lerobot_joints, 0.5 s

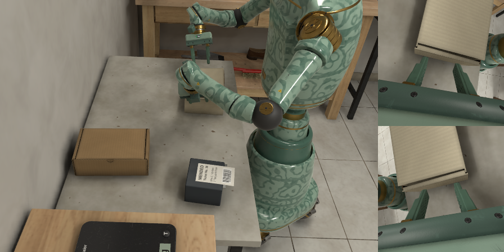R joints 32 36 -30 114 113 -113 4, 398 -135 88, -11 56 -82, 97 -11 -20, 51. L joints 53 44 -54 100 123 -101 -15, 429 148 87, -22 -52 -83, -97 9 21, 51. Torso joints 317. Base. Camera 555 1323 911, -6 -78 -63, -100 5 5
{"right_j1.pos": 32.3, "right_j2.pos": 36.5, "right_j3.pos": -30.2, "right_j4.pos": 113.6, "right_j5.pos": 113.5, "right_j6.pos": -113.0, "right_j7.pos": 4.4, "right_grip.pos": 47, "left_j1.pos": 53.2, "left_j2.pos": 43.6, "left_j3.pos": -53.7, "left_j4.pos": 100.5, "left_j5.pos": 123.3, "left_j6.pos": -101.4, "left_j7.pos": -15.4, "left_grip.pos": 46, "t1.pos": 317.4, "forward.pos": 0.0, "left.pos": 0.0, "turn_left.pos": 0.0}

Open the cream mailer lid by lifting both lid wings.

{"right_j1.pos": 4.0, "right_j2.pos": 30.1, "right_j3.pos": -19.2, "right_j4.pos": 133.3, "right_j5.pos": 73.0, "right_j6.pos": -97.0, "right_j7.pos": -19.3, "right_grip.pos": 47, "left_j1.pos": 26.8, "left_j2.pos": 51.9, "left_j3.pos": -41.6, "left_j4.pos": 123.1, "left_j5.pos": 85.6, "left_j6.pos": -74.0, "left_j7.pos": -31.3, "left_grip.pos": 46, "t1.pos": 317.5, "forward.pos": 0.0, "left.pos": 0.0, "turn_left.pos": 0.0}
